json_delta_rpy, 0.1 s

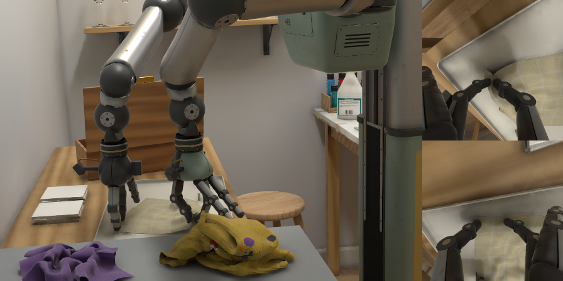R 572 27 26, 1 -1 -100, -27 -96 0, 40, tips 0 -30 145, 23 98 133, 0 28 146, -23 103 129. L 420 118 43, -1 0 -100, 74 -68 -1, 0, tips 0 9 144, 23 -103 129, 0 -9 146, -23 -102 130. Base. Camera 666 1471 511, -21 -95 -22, -97 22 -5

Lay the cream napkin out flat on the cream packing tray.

{"right": {"position": {"x": 0.0, "y": 0.0, "z": -0.9}, "grip": 0.31}}
